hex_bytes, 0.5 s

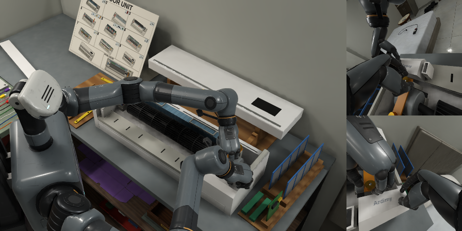R 209 1019 739, -2 99 17, 99 1 10, 4, tips 17 32 124, 25 61 125, 6 44 75, -13 40 67. L 180 1020 831, 3 100 -1, -15 2 99, 23, tips 27 -26 123, 25 -66 125, 6 -64 124, -13 -42 57. Base. Camera 1165, 0 69 72, 100 0 0

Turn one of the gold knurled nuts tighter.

800800800800800800F3380080080080080080080080080080080080080080080080080080098B7A680F8078007BD7F18007D280680380F8527FE800803
